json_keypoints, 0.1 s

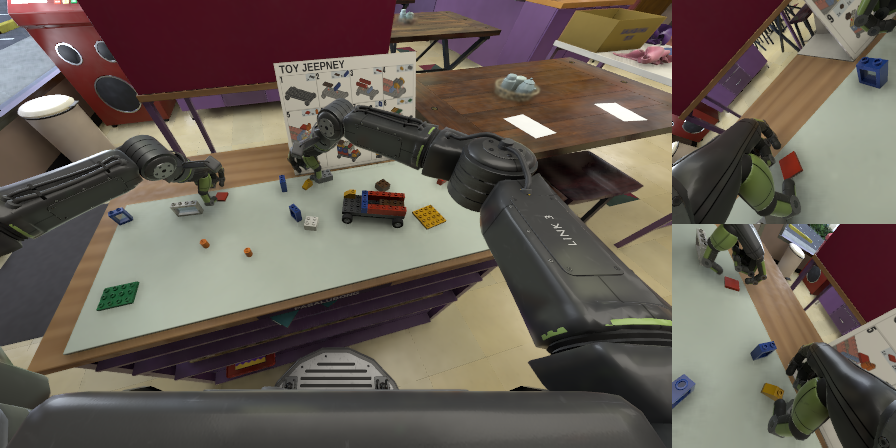R 604 87 47, 0 -2 -100, 63 77 -2, 22, tips 17 21 107, 17 73 107, 6 44 74, -10 40 66, -22 39 59. L 557 334 23, 0 0 -100, -100 1 0, 29, tips 16 -17 107, 16 -77 108, 6 -44 74, -10 -40 66, -22 -39 60. Base. Head 0 52. Camera 98 3 476, 61 0 -79, 0 -100 0
{"right": {"points": [604.6, 89.2, 166.6, 590.9, 70.9, 47.0, 617.5, 103.3, 46.3], "thumb": [16.5, 21.2, 106.7], "index": [16.8, 72.5, 107.2], "middle": [6.4, 43.8, 73.9], "ring": [-9.7, 40.4, 66.3], "little": [-21.5, 39.4, 59.5]}, "left": {"points": [557.4, 334.3, 143.3, 532.6, 334.7, 23.4, 581.3, 334.0, 23.2], "thumb": [15.9, -16.7, 106.6], "index": [16.1, -77.2, 107.8], "middle": [6.4, -43.7, 74.4], "ring": [-10.0, -40.4, 66.1], "little": [-21.7, -39.0, 59.5]}, "base": [0.0, 0.0, 0.000], "head": [0.000, 0.908]}

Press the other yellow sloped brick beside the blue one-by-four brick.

{"right": {"points": [604.6, 88.6, 154.1, 591.5, 70.6, 34.3, 617.4, 103.8, 33.9], "thumb": [16.5, 21.7, 106.6], "index": [16.3, 73.0, 107.0], "middle": [6.5, 43.8, 74.0], "ring": [-9.7, 40.6, 66.0], "little": [-21.3, 39.3, 58.9]}, "left": {"points": [557.3, 333.8, 143.6, 532.3, 334.3, 23.7, 581.5, 333.6, 23.5], "thumb": [15.5, -16.1, 106.5], "index": [16.1, -77.2, 107.9], "middle": [6.5, -43.8, 73.8], "ring": [-10.1, -40.5, 66.1], "little": [-21.3, -39.1, 59.1]}}
